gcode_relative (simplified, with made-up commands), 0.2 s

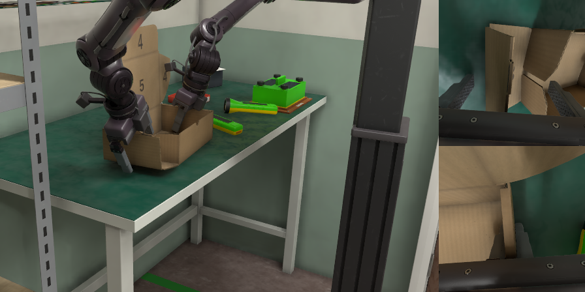R 433 -100 22, 36 0 -93, 1 -100 0, 9. L 403 179 51, 0 -50 -87, 1 -87 50, 110. Base. Camera -151 1157 458, 32 -89 -33, -93 -36 4

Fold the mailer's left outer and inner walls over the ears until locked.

T1 G91 G1 X0.0 Y0.0 Z0.0 A0.0 B0.0 C0.0 S8.2
T2 G91 G1 X-0.2 Y-20.4 Z-0.8 A-0.8 B-0.3 C-0.1 S110.0
